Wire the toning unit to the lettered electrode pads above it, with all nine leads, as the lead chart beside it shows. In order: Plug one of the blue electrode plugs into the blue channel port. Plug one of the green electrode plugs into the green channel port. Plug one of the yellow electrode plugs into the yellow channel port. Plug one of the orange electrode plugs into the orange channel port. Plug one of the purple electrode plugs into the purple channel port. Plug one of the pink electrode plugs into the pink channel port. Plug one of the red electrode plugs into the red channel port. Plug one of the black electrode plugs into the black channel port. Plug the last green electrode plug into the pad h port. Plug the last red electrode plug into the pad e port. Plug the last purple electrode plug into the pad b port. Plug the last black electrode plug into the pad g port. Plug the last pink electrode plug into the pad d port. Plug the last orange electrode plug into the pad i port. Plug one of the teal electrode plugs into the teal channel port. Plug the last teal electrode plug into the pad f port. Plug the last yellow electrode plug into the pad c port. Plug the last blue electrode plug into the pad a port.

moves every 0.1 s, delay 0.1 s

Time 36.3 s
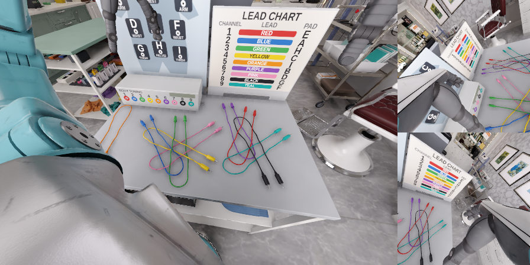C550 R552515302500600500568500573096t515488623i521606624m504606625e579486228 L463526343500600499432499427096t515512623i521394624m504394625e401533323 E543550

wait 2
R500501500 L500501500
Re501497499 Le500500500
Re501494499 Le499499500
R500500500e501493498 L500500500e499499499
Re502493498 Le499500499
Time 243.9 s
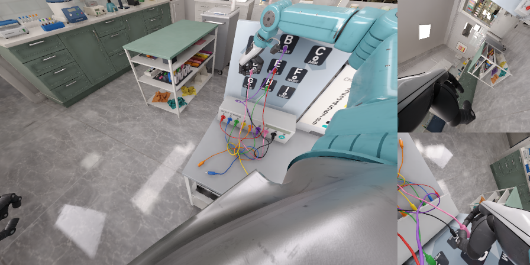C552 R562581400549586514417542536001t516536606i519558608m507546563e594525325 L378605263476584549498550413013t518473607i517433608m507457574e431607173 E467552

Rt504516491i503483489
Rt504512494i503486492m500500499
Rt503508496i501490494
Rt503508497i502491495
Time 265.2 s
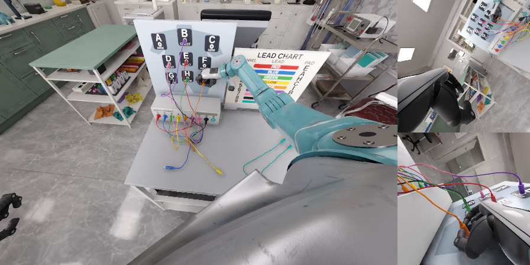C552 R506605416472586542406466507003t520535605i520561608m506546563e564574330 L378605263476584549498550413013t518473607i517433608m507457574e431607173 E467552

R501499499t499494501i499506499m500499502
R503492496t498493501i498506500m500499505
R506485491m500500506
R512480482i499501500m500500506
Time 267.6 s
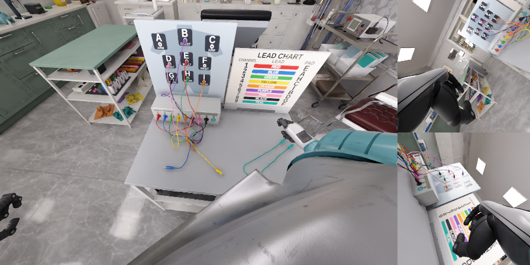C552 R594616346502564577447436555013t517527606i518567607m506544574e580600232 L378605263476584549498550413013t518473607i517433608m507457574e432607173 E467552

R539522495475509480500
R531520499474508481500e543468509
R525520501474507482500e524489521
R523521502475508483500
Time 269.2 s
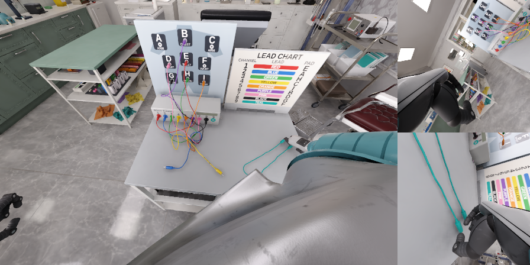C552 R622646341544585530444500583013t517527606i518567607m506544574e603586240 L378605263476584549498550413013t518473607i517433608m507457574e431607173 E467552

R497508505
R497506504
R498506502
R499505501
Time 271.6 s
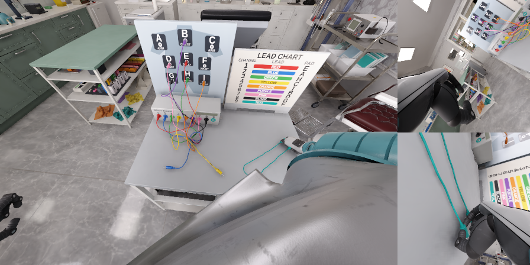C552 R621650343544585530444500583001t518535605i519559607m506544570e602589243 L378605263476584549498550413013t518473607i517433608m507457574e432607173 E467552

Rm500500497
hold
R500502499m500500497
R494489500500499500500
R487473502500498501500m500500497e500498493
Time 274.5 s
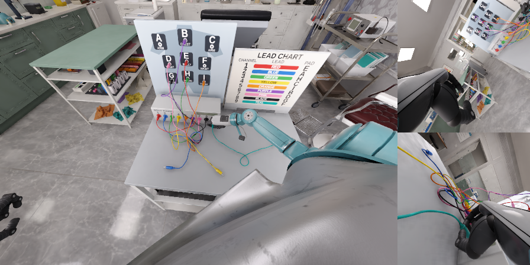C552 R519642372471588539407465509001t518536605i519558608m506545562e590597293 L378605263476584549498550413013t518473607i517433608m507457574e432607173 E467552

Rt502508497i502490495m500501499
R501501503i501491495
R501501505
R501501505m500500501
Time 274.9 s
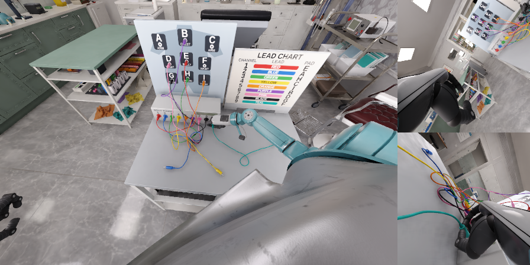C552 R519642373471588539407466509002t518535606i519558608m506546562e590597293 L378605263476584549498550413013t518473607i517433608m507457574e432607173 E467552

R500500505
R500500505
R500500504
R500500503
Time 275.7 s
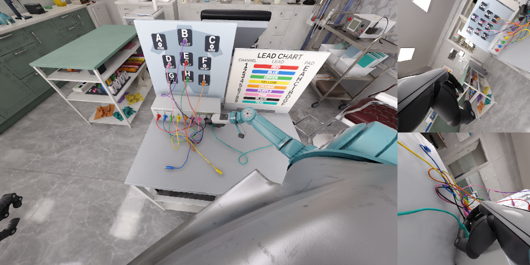C552 R518642375471588538407465509002t519535606i518558608m506546563e588597295 L378605263476584549498550413013t518473607i517433608m507457574e432607173 E467552

Rt500515492i502485490
R501500503501500500500t501517491i501484489
R503499505t501519490i504482488
R504499506502500499500
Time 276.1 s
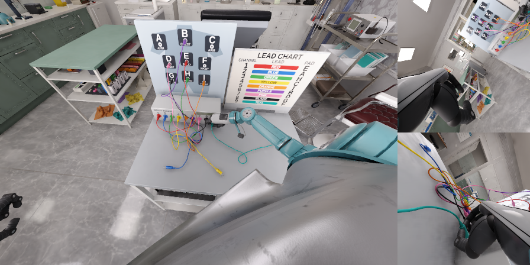C552 R518643375471587539407465508001t520535606i519558607m506546563e587597295 L378605263476584549498550413013t518473607i517433608m507457574e432607173 E467552

R505499507
R504499507
R504499507501501500500
hold
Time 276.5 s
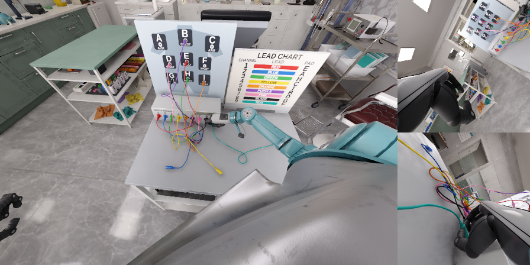C552 R519642376471587540406466507001t520536606i519558607m506546563e587597296 L378605263476584549498550414013t518473607i517433608m507457574e432607173 E467552

hold
R503499507
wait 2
R502499503
R502500499500501500500
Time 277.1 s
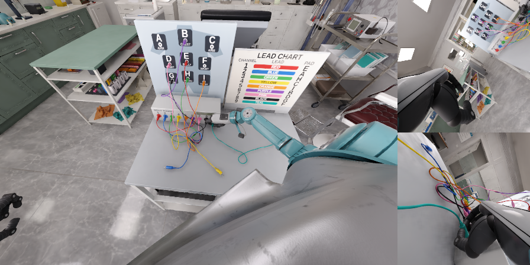C552 R519642376471587540406466508001t520536606i519558607m506546563e588597296 L378605263476584549498550414013t518473607i517433608m507457574e432607173 E467552

R501500494499501500500
R499500491498500501500
R498500493t500515492i503484489
R499500497t500511495i503487492m500500499
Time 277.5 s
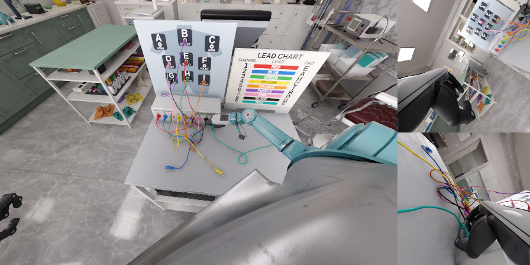C552 R519642373471587539407466509001t519536606i519558608m506546563e589597293 L378605263476584549498550413013t518473607i517433608m507457574e431607173 E467552

Rt499507497i502490494
hold
hold
hold
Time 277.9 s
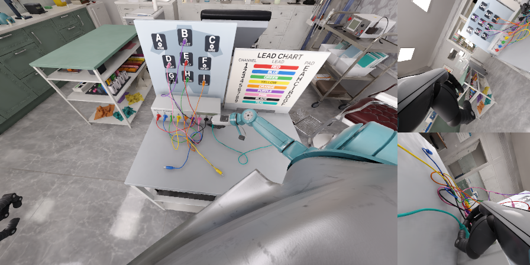C552 R519642372471588539407465509002t518535607i519558608m506546562e589597293 L378605263476584549498550413013t518473607i517433608m507457574e432607173 E467552

hold
R501500502
R503499504
R502499505
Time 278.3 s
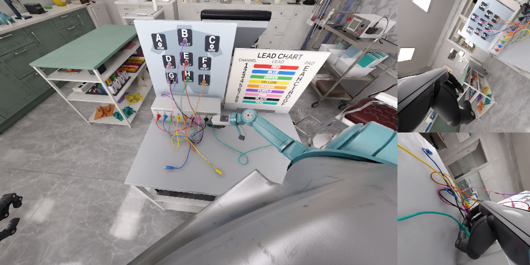C552 R519642373471588539407465509002t517535607i520558608m506546562e589597293 L378605263476584549498550413013t518473607i517433608m507457574e432607173 E467552

R501500504
R500501504
R500500504
R500500503
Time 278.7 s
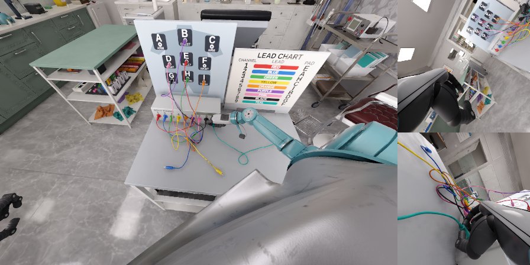C552 R519642375471587539407465509002t517535607i520558608m506546562e588597294 L378605263476584549498550413013t518473607i517433608m507457574e432607173 E467552

R500500503t502510495m500499501
R499501503t502512494i501488493
R498501503t502514493i501487492
Rt502515492i501485490
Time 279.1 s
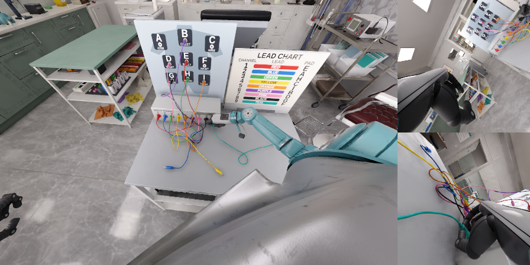C552 R519643375471588538407465508001t518535606i520557607m506545562e588597295 L378605263476584549498550413013t518473607i517433608m507457574e432607173 E467552

R499500504t502517491i502484489
R500499504501501499500t503519490i502482488
R502498505502502499500
R504497507502503500500t502518490
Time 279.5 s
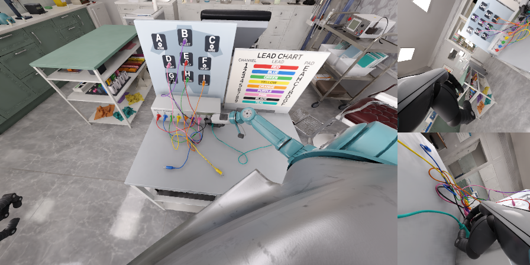C552 R518643375471588539407466509001t518535606i519557607m506545563e587597295 L378605263476584549498550413013t518473607i517433608m507457574e432607173 E467552

R505497508502503500500
hold
R504498508
hold
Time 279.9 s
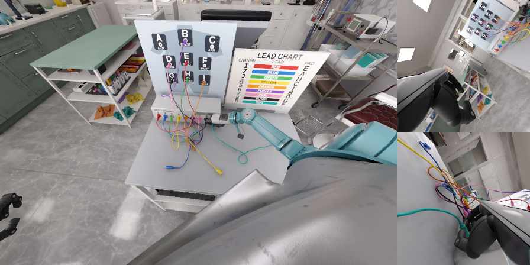C552 R519642376472587541407466510001t519536605i519558608m506545563e588597295 L378605263476584549498550414013t518473607i517433608m507457574e432607173 E467552

hold
R504499504500501500500
R503499499499500500500
R500501493498498501500
R499501490
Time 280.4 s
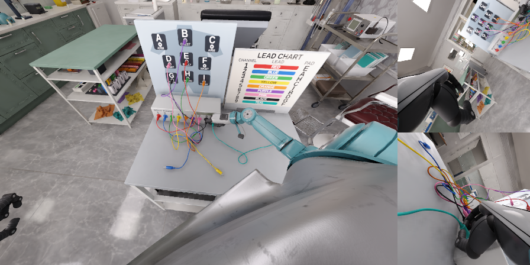C552 R519642375473587541407466510001t518536606i518558608m506545563e588597294 L378605263476584549498550413013t518473607i517433608m507457574e432607173 E467552

R499501493499499500500t502514493i504485489
Rt502510496i503488492m500501499
Rt501507498i502491494
hold
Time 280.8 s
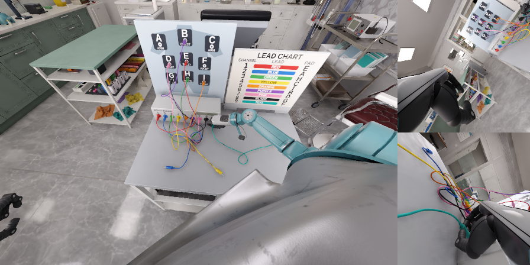C552 R519642373472588539407466509001t518535606i518558608m506545562e589597293 L378605263476584549498550413013t518473607i517433608m507457574e432607173 E467552

Rt501508497
hold
hold
R499499502
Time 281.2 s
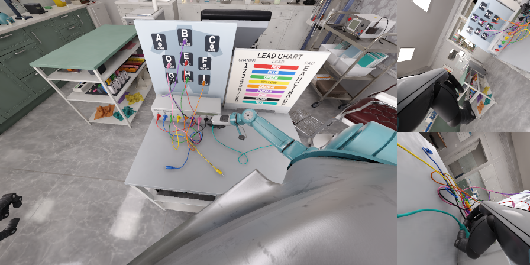C552 R519642373471588539407466509002t518534607i518558608m506546562e589597293 L378605263476584549498550413013t518473607i517433608m507457574e432607173 E467552

R499499503
R500500504
R500500505
R500500505
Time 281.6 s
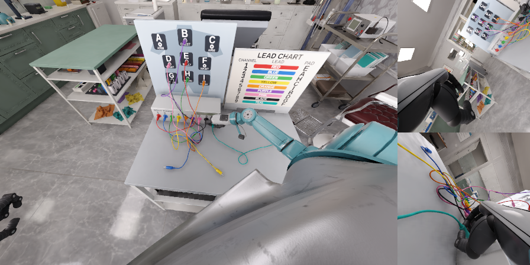C552 R519642374471588539407466509002t518534607i518558607m506546562e588597294 L378605263476584549498550413013t518473607i517433608m507457574e432607173 E467552

R500500503
R499500502
R499501502
R498501502
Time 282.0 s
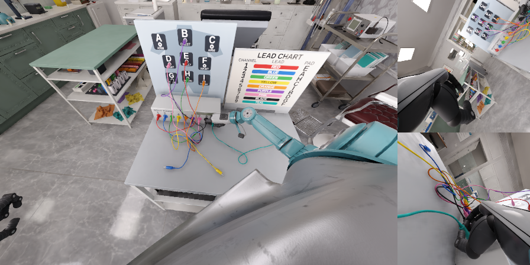C552 R518642375471588539407466509002t518534607i519557607m506546562e588597295 L378605263476584549498550413013t518473607i517433608m507457574e432607173 E467552

R498501501
R498501501
R500500502
R501499502501500500500t500510495i502491494m500499501
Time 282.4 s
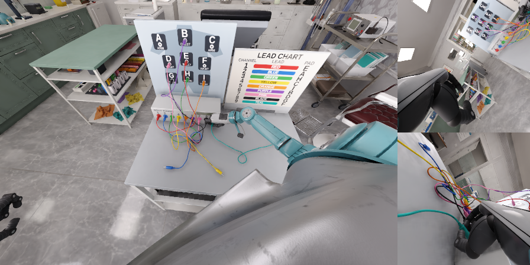C552 R518643376471588539407466509002t519534607i519557607m506546562e587597296 L378605263476584549498550413013t518473607i517433608m507457574e431607173 E467552

R503499504502500500500t499512494i502489493
R503499505503500500500t500514493i503487492
R503499505t500516492i503485491
Rt501517491i504484490
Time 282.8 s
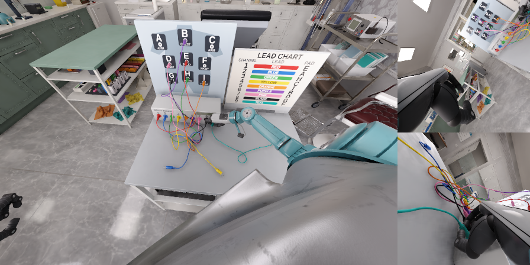C552 R518642376471587541407465508001t519535606i518557607m506545563e587597296 L378605263476584549498550413013t518473607i517433608m507457574e432607173 E467552

R502499504t501519489i504482488
hold
Rt501518490
hold
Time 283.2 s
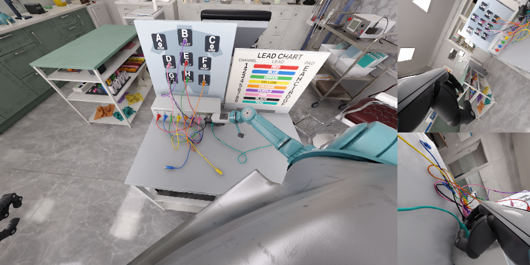C552 R519642377471586541407465508001t519536606i518558607m506545563e587597296 L378605263476584549498550413013t518473607i517433608m507457574e432607173 E467552

R503499503
R506499506
R508498509
R507498511
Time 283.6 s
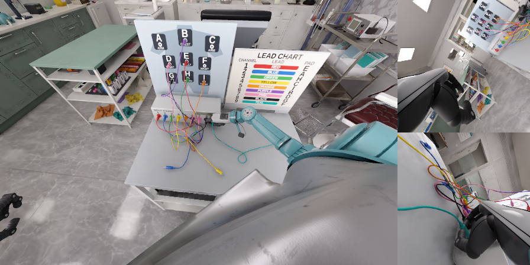C552 R519642377471587541407465508001t518536606i519558607m506545563e587597296 L378605263476584549498550413013t518473607i517433608m507457574e432607173 E467552

R505498512
R505498513
R506498514
hold
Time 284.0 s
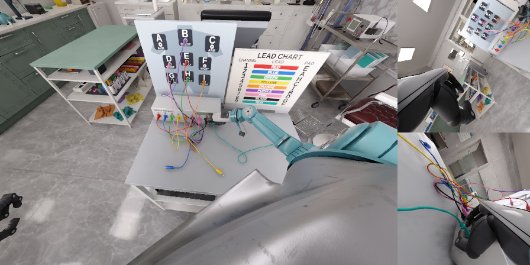C552 R520642379471587540407465507000t518536605i519558608m506545563e586597298 L378605263476584549498550414013t518473607i517433608m507457574e432607173 E467552

hold
hold
R503499504t501510495i502489494
R500499499t500501500i500498500
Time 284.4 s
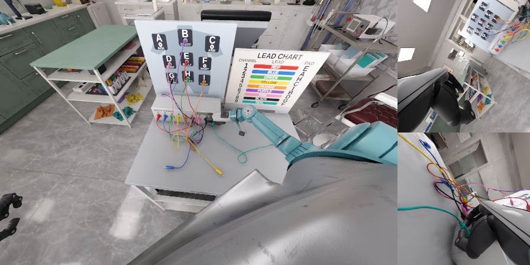C552 R520642379471587540406465507000t519536605i519558608m506545563e586597298 L378605263476584549498550414013t518473607i517433608m507457574e432607173 E467552

R500500498t500499500i500501500
R500500499t500498500i499501500
R500500499t500498500i499501499
R500498499t500498500i499502499
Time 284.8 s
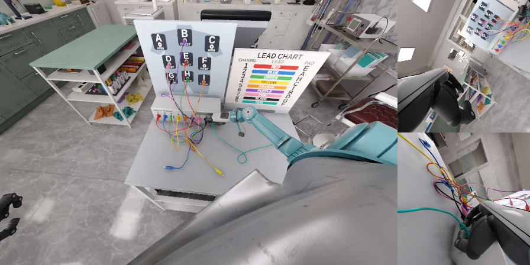C552 R520642378472586542407465508003t518534606i519560608m506545563e587597296 L378605263476584549498550413013t518473607i517433608m507457574e432607173 E467552

R503492496t500494500i499507499m500499504
R507486492500501499500t499493501m500499506
R516482486501504498500t499496501m500500507
R527481482501508497500i499501500m500500506
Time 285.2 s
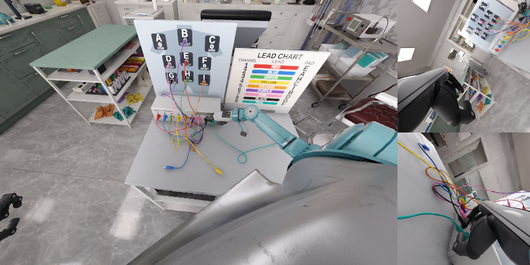C552 R522638376473587542406466509012t518528606i518567607m506544567e590596295 L378605263476584549498550413013t518473607i517433608m507457574e432607173 E467552

R539483479501515495500m500500505e533486465
R549486479501521494500m500500504e527491455
R556490481501522493500e518496451
R559494483500522493500
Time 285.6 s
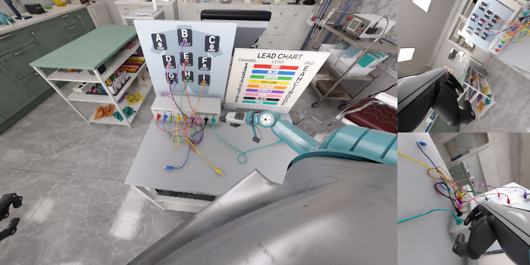C552 R541631367491587548409473531013t517528607i517567607m506544573e603590280 L378605263476584549498550414013t518473607i517433608m507457574e432607173 E467552

R560497485499521493500
R561499486499519493500
R561500486499519493500
R561502486498520494500
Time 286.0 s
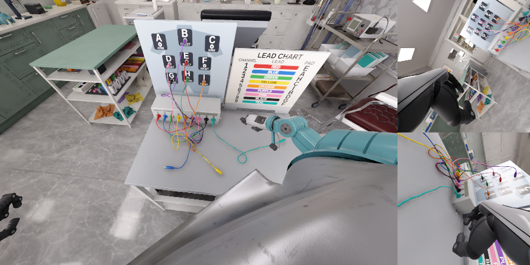C552 R568629361514587547420482557013t517528607i517567607m506544574e607589261 L378605263476584549498550414013t518473607i517433608m507457574e432607173 E467552

R561505487497520494500
R560507488497521493500e489507480
R558509490496522493500e484513487
R553513491495523493500e482516494
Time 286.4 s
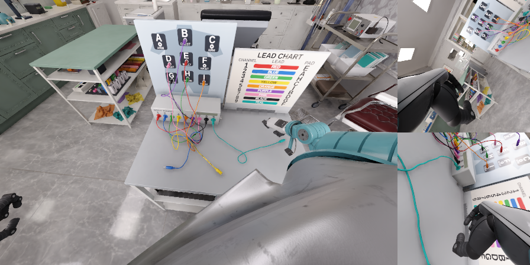C552 R594630355534587536439491579013t517528607i517567607m506544574e605589250 L378605263476584549498550413013t518473607i517433608m507457574e431607173 E467552

R542517493496520494500
R530520495497516495500
R515514497498509497500
R504506499499503499500
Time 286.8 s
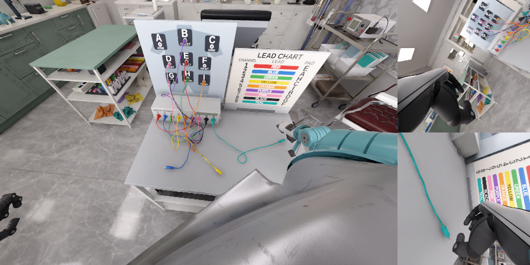C552 R612637352549585521462499592013t517528607i517567607m506544574e598595249 L378605263476584549498550413013t518473607i517433608m507457574e431607173 E467552

hold
hold
R500514502
R501526503499500500500
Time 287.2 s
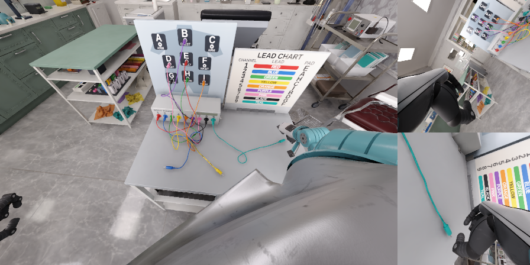C552 R612638352549585520463500593013t517528607i517567607m506544574e597596249 L378605263476584549498550413013t518473607i517433608m507457574e432607173 E467552

R501528502
R500524501
R500517500
R500510500
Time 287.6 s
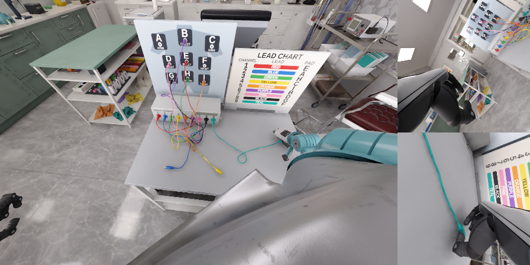C552 R612650352549585519463500593013t517528607i517567607m506544574e595598251 L378605263476584549498550413013t518473607i517433608m507457574e432607173 E467552

R500505500
Ri500500501
Rt501499500
hold
Rt501502500i500498501
Rt501504501i501496501
hold
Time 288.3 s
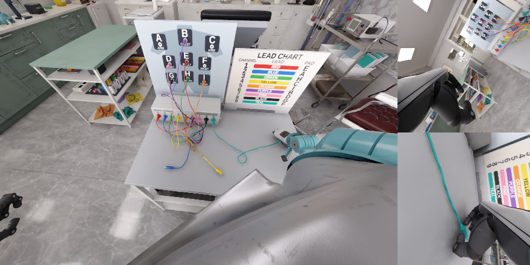C552 R613650353549585520463500593012t517527606i517566607m506544574e594599251 L378605263476584549498550413013t518473607i517433608m507457574e432607173 E467552

Rt500504501i500496501
Ri500496501
Ri500496501
Rt501502500i501495501
